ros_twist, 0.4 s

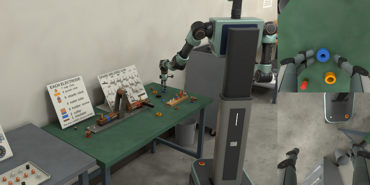R 324 -235 146, 0 0 -100, 0 100 0, 126, tips 0 -75 146, 12 74 147, -12 74 147. L 517 405 28, 0 -1 -100, -100 -2 0, 51, tips 0 35 145, 12 -34 146, -12 -33 147. Base. Camera -1912 732 940, 93 -4 -36, -4 -100 -1

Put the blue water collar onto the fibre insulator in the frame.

right_twist: {linear: {x: 0.000, y: 0.000, z: 0.000}, angular: {x: 0.00, y: 0.00, z: 0.00}}
right_gripper: {position: 0.126}
right_thumb: {thumb_x: 0.000, thumb_y: 0.000, thumb_z: 0.000}
right_index: {index_x: 0.000, index_y: 0.000, index_z: 0.000}
right_middle: {middle_x: 0.000, middle_y: 0.000, middle_z: 0.000}
left_twist: {linear: {x: -0.001, y: 0.001, z: -0.022}, angular: {x: 0.00, y: 0.00, z: 0.00}}
left_gripper: {position: 0.051}
left_thumb: {thumb_x: 0.000, thumb_y: 0.000, thumb_z: 0.000}
left_index: {index_x: 0.000, index_y: 0.000, index_z: 0.000}
left_middle: {middle_x: 0.000, middle_y: 0.000, middle_z: 0.000}
cmd_vel: {linear: {x: 0.000, y: 0.000}, angular: {z: 0.000}}
